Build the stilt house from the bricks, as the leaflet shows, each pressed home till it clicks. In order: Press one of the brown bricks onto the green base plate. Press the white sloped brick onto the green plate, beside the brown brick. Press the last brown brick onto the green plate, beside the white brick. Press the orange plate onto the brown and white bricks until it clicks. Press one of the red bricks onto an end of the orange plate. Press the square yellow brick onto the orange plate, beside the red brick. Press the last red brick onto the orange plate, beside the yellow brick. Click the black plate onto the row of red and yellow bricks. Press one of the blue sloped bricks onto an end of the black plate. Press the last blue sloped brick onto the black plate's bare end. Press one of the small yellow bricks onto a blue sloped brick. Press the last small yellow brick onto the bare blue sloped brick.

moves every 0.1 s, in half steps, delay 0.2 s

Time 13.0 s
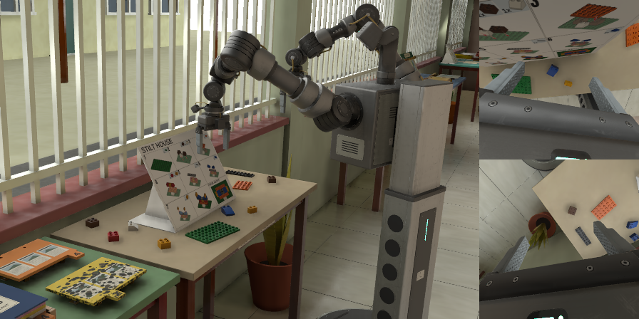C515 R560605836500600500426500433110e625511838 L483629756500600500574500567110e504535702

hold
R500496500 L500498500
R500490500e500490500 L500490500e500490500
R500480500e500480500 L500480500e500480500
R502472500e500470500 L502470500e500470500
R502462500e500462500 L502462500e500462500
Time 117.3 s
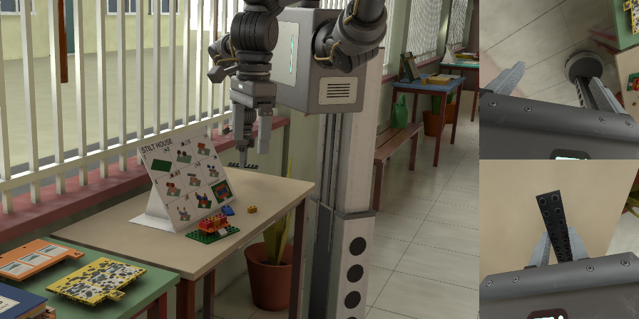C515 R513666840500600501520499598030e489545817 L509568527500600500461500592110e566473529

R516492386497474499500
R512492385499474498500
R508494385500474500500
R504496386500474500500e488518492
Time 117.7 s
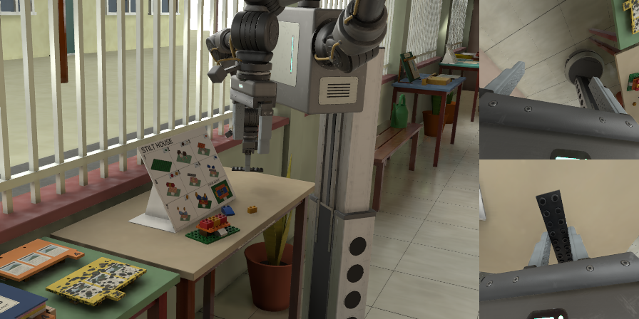C515 R516664817500600500500500600030e487539817 L509568527500600500461500592110e566473529

R500498388498474501500
R493498386498472501500
R493498386499472498500
R487500387499474498500
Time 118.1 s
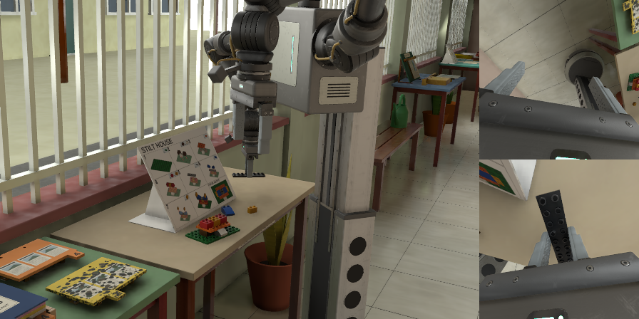C515 R517663790500600500478500598030e485544815 L509568527500600500461500592110e566473529

R484502386500474500500
R481500389498474501500
R477500389498474501500
R475500389500474500500
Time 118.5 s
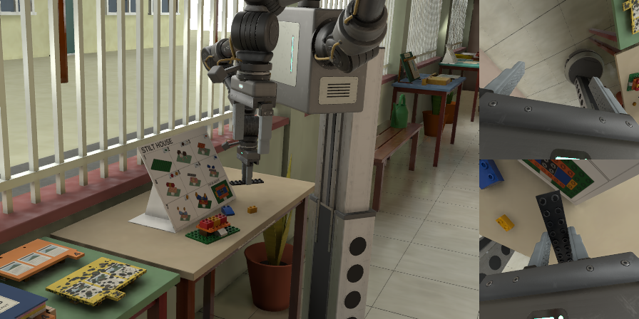C515 R514663769500600500462500593030e483551812 L509568527500600500461500592110e566473529

R472498388500474500500e444564436
R474496398499476498500e424558418
R473496407499478498500e407556393
R475496415502478499500e393560358
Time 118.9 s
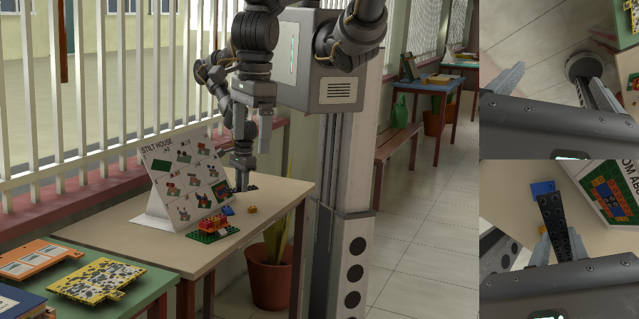C515 R509663746500600499446500584030e476563803 L509567527500600500461500592110e566473529

R471496417502478499500e384554314
R466496415502478499500e392536289
R460496412504478500500e414518291
R457496405504476500500e437500312
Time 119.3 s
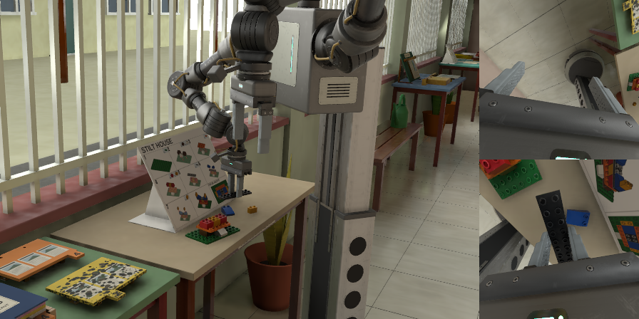C515 R503661727500600498432502574030e455575776 L509567527500600500461500592110e566473529

R458496401504484500500e458488347
R459498398e473480379
R463504407e485482413
R467510418500500500500
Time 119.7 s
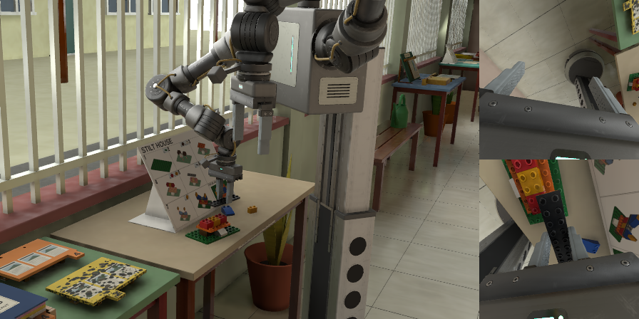C515 R493660704500600500423500564030e440575733 L509568526500600500461500592110e566473529

R476514441
R485516463
R493516481
R497512493
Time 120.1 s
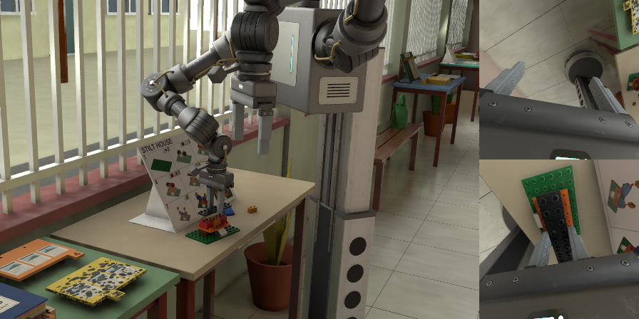C515 R488663690500600500423500564030e440573724 L509568527500600500461500592110e566473529

R499506498
hold
R501502502
hold
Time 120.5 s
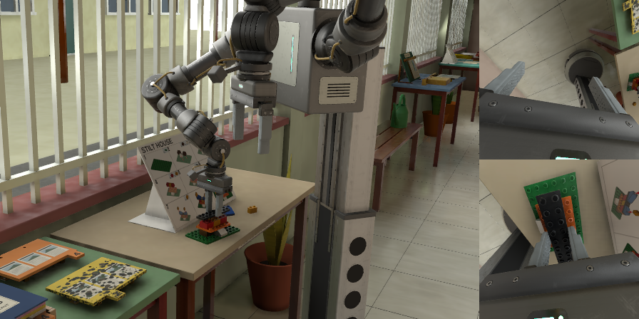C515 R487665689500600500423500564030e440574724 L509568527500600500461500592110e566473529

hold
hold
R500504500
R502510499
R502512499
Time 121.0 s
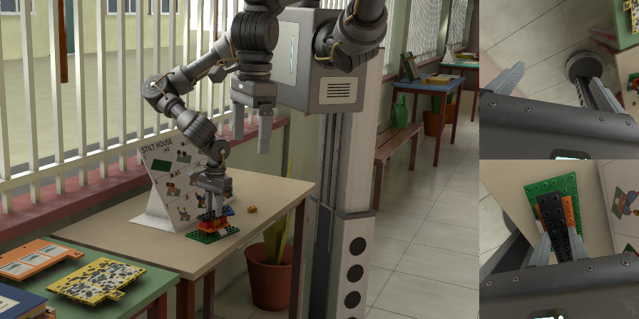C515 R487665690500600500423500564030e440574724 L509568527500600500461500592110e566473529

R500508500
R498506501
R500506500
R500510500
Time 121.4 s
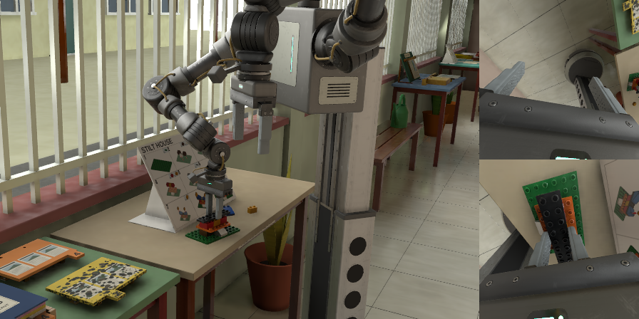C515 R487667689500600500423500564030e441576725 L509568527500600500461500592110e566473529

R500512500
hold
R500508500
hold
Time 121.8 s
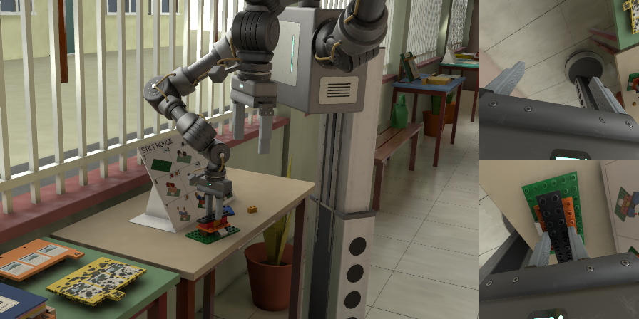C515 R487668689500600500423500564030e441576725 L509568527500600500461500592110e566473529

hold
hold
R500508500500500500514
hold
hold
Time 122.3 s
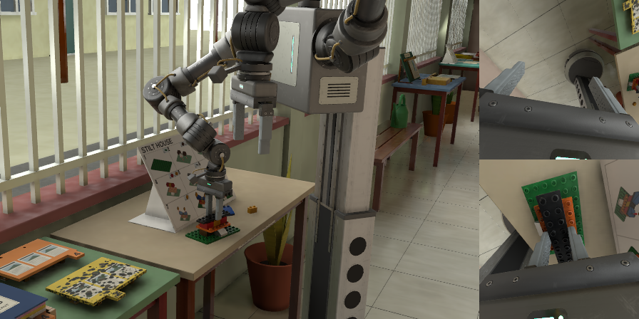C515 R487668689500600500423500564030e441576725 L509568527500600500461500592110e566473529

hold
R500496500
R500480500
R500466500
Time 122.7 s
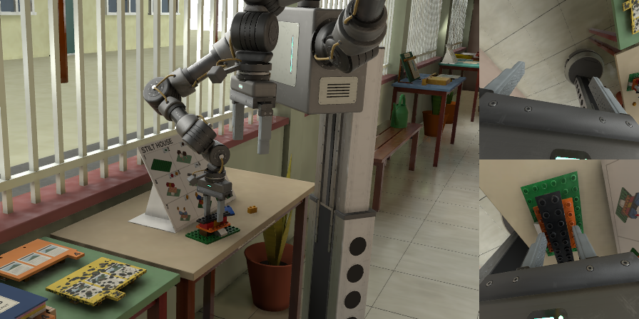C515 R487669689500600500423500564044e441577725 L509568527500600500461500592110e566473529

R500474500
R500490500
hold
R500500500500500500464
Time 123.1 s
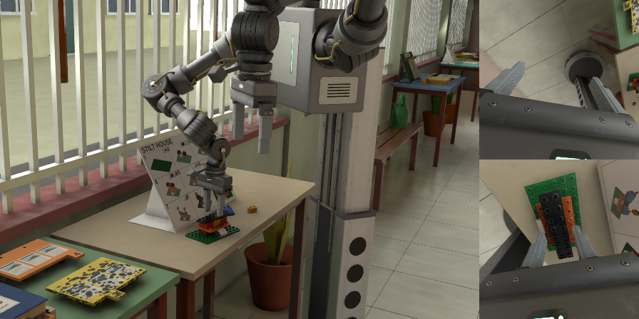C515 R487664689500600500423500564044e440574724 L509568527500600500461500592110e566473529

hold
hold
hold
hold
hold
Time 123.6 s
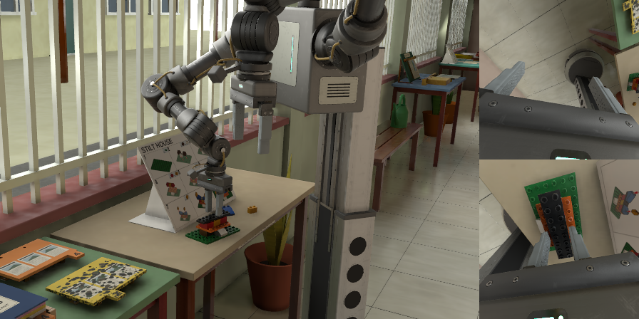C515 R487664689500600500423500564018e440574724 L509568527500600500461500592110e566473529

hold
R500504500
R500510500
R500518500
